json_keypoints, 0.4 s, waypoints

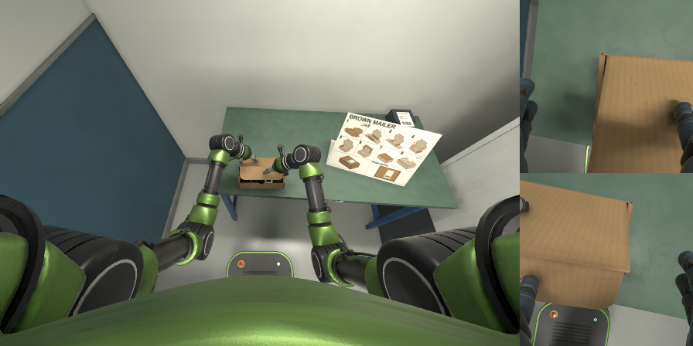R 526 -95 175, 38 0 -92, 25 -96 10, 126, tips 0 -74 146, 12 74 147, -12 74 147. L 590 90 149, 31 9 -95, 0 -100 -10, 126, tips 0 75 146, 12 -74 147, -12 -74 147. Base. Head 0 62. Camera 97 0 937, 47 0 -88, 0 -100 0
{"right": {"points": [480.2, -95.0, 285.5, 508.4, -24.5, 167.3, 544.3, -165.3, 182.1], "thumb": [0.0, -74.5, 145.7], "index": [11.5, 74.2, 146.7], "middle": [-11.5, 74.2, 146.5]}, "left": {"points": [553.0, 79.0, 262.9, 589.9, 17.5, 142.2, 590.3, 162.9, 156.6], "thumb": [0.0, 75.1, 145.7], "index": [11.5, -74.3, 146.9], "middle": [-11.5, -73.9, 146.9]}, "base": [0.0, 0.0, 0.000], "head": [0.001, 1.082]}

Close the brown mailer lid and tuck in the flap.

{"right": {"points": [479.1, -95.0, 253.4, 508.1, -25.3, 134.8, 543.0, -166.3, 150.6], "thumb": [0.0, -73.3, 146.8], "index": [11.5, 74.1, 146.8], "middle": [-11.5, 74.2, 146.7]}, "left": {"points": [546.6, 77.9, 256.2, 583.5, 16.7, 135.2, 584.3, 162.1, 150.2], "thumb": [0.0, 74.4, 145.6], "index": [11.5, -73.5, 147.0], "middle": [-11.5, -73.6, 147.0]}, "base": [-0.1, 0.1, 0.000]}
